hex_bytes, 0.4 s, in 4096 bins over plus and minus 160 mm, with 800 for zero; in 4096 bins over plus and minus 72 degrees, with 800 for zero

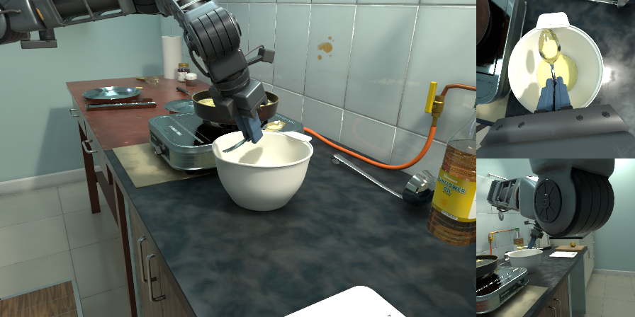R 33 245 722, 32 88 35, 74 0 -67, 7. Camera 410, 1 38 92, 100 -1 0

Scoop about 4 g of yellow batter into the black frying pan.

8D76DC79A80E7FA807F41
